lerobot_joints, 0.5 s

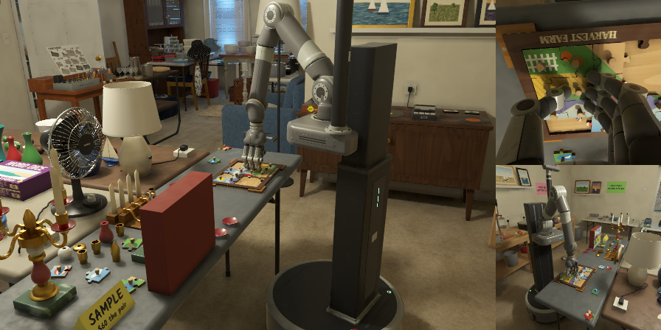R joints 9 40 6 131 -18 11 -93, 441 -14 37, 0 3 -100, -18 98 3, 23, tips 0 -24 175, 30 22 178, 0 22 178, -30 22 178. Torso joints 779. Base. Camera -743 1473 722, 60 -72 -34, -77 -63 -2
{"j1.pos": 9.1, "j2.pos": 40.2, "j3.pos": 6.2, "j4.pos": 130.7, "j5.pos": -17.6, "j6.pos": 11.3, "j7.pos": -93.1, "grip.pos": 15, "thumb_x.pos": 0.0, "thumb_y.pos": -24.4, "thumb_z.pos": 175.4, "index_x.pos": 30.3, "index_y.pos": 22.3, "index_z.pos": 178.1, "middle_x.pos": 0.0, "middle_y.pos": 22.2, "middle_z.pos": 178.0, "ring_x.pos": -30.3, "ring_y.pos": 22.1, "ring_z.pos": 178.1, "t1.pos": 778.9, "forward.pos": 0.0, "left.pos": 0.0, "turn_left.pos": 0.0}

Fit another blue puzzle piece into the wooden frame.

{"j1.pos": 6.5, "j2.pos": 36.6, "j3.pos": 6.7, "j4.pos": 130.7, "j5.pos": -15.3, "j6.pos": 15.6, "j7.pos": -89.3, "grip.pos": 15, "thumb_x.pos": 0.0, "thumb_y.pos": -24.7, "thumb_z.pos": 175.3, "index_x.pos": 30.3, "index_y.pos": 22.6, "index_z.pos": 178.2, "middle_x.pos": 0.0, "middle_y.pos": 21.8, "middle_z.pos": 177.9, "ring_x.pos": -30.3, "ring_y.pos": 22.0, "ring_z.pos": 178.2, "t1.pos": 778.9, "forward.pos": 0.0, "left.pos": 0.0, "turn_left.pos": 0.0}
